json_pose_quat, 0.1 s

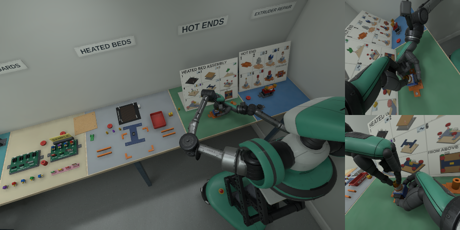R 495 99 33, 0 85 -52, 100 0 1, 21, tips 17 22 124, 17 71 125, 6 45 63, -10 43 56, -22 42 51. L 502 104 82, 1 1 -100, -23 97 1, 1, tips 17 -35 125, 16 -58 126, 7 -44 64, -10 -41 57, -22 -41 52. Base. Camera -86 590 1061, 54 -15 -83, -31 -95 -3
{"right": {"position": [0.495, 0.099, 0.033], "rotation": [0.344, -0.616, -0.617, -0.349], "gripper": 0.021, "thumb": [0.017, 0.022, 0.124], "index": [0.017, 0.071, 0.125], "middle": [0.006, 0.045, 0.063], "ring": [-0.010, 0.043, 0.056], "little": [-0.022, 0.042, 0.051]}, "left": {"position": [0.502, 0.104, 0.082], "rotation": [0.003, -0.116, 0.993, 0.004], "gripper": 0.001, "thumb": [0.017, -0.035, 0.125], "index": [0.016, -0.058, 0.126], "middle": [0.007, -0.044, 0.064], "ring": [-0.010, -0.041, 0.057], "little": [-0.022, -0.041, 0.052]}, "base": [0.000, 0.000, 0.000]}

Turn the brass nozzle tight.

{"right": {"position": [0.495, 0.098, 0.029], "rotation": [0.343, -0.617, -0.618, -0.346], "gripper": 0.006, "thumb": [0.017, 0.056, 0.112], "index": [0.020, 0.036, 0.111], "middle": [0.006, 0.045, 0.062], "little": [-0.021, 0.042, 0.052]}, "left": {"position": [0.503, 0.103, 0.083], "rotation": [0.000, 0.093, 0.996, 0.000], "gripper": 0.000, "thumb": [0.017, -0.048, 0.121], "index": [0.018, -0.044, 0.121], "middle": [0.007, -0.045, 0.063], "ring": [-0.010, -0.042, 0.056], "little": [-0.021, -0.041, 0.052]}}
